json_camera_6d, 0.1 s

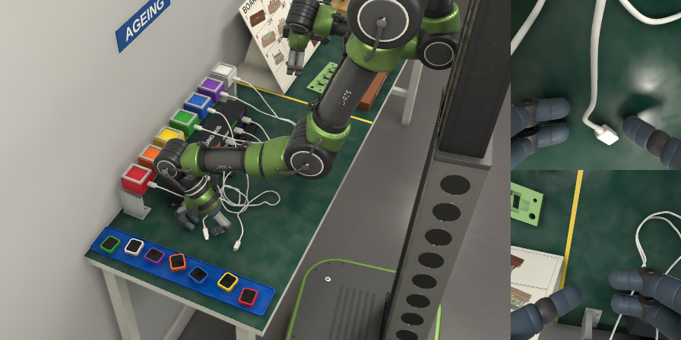R 111 -288 1852, -8 69 72, -12 71 -69, 22, tips 0 -20 130, 12 19 131, -12 19 131. L -128 150 1644, -2 68 73, 90 33 -28, 42, tips 0 30 130, 12 -29 131, -12 -29 131. Base. Camera 1292, 0 -69 -72
{"right": {"position": [0.111, -0.288, 1.852], "rotation": [0.990, 0.142, -0.029, -0.122, 0.714, -0.689], "gripper": 0.022, "thumb": [0.000, -0.020, 0.130], "index": [0.012, 0.019, 0.131], "middle": [-0.012, 0.019, 0.131]}, "left": {"position": [-0.128, 0.150, 1.644], "rotation": [0.429, -0.655, 0.622, 0.903, 0.329, -0.277], "gripper": 0.042, "thumb": [0.000, 0.030, 0.130], "index": [0.012, -0.029, 0.131], "middle": [-0.012, -0.029, 0.131]}, "base": [0.000, 0.000, 0.000]}

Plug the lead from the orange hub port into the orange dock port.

{"right": {"position": [0.111, -0.288, 1.852], "rotation": [0.990, 0.141, -0.029, -0.122, 0.714, -0.689], "gripper": 0.022, "thumb": [0.000, -0.020, 0.130], "index": [0.012, 0.019, 0.131], "middle": [-0.012, 0.020, 0.131]}, "left": {"position": [-0.127, 0.139, 1.632], "rotation": [0.453, -0.639, 0.622, 0.888, 0.388, -0.248], "gripper": 0.042, "thumb": [0.000, 0.031, 0.130], "index": [0.012, -0.029, 0.131], "middle": [-0.012, -0.029, 0.131]}, "base": [0.000, 0.000, -0.001]}
